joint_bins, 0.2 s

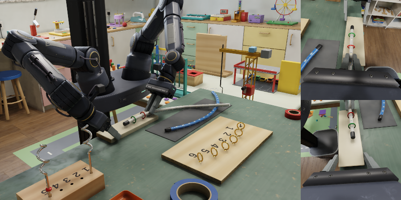R joints -103 -50 -120 81 -25 77 74, 419 -415 23, 3 63 -78, 100 -6 0, 79. L joints -31 58 2 88 42 30 83, 441 -217 40, -5 -69 -72, -100 7 0, 12. Torso joints 416. Camera 1091 -1014 485, -59 72 -37, 78 62 -3

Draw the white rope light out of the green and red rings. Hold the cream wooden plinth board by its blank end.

128 128 128 128 128 128 128 161 132 125 129 132 128 128 124 0 128
